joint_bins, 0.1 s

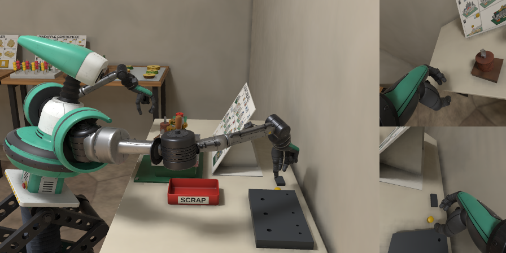R joints 115 58 -96 57 113 -60 -33, 686 -423 84, 0 2 -100, 89 46 1, 42, tips 15 18 125, 23 75 125, 6 75 125, -10 40 66, -22 39 59. L joints 56 69 -18 112 65 -84 26, 560 350 114, -1 0 -100, -100 1 1, 38, tips 16 -20 124, 24 -73 126, 6 -73 125, -10 -40 66, -22 -40 59. Torso joints 119. Base. Camera -262 -1374 692, 50 80 -33, 85 -53 0

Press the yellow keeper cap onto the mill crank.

124 128 128 127 129 131 126 111 128 128 128 128 128 128 128 128 128 128 128 128 128 128 128 128 128 128 128 128 128 128 101 128 128 128 128 128 128 128 128 128 128 128 128 128 128 128 128 128 128 128
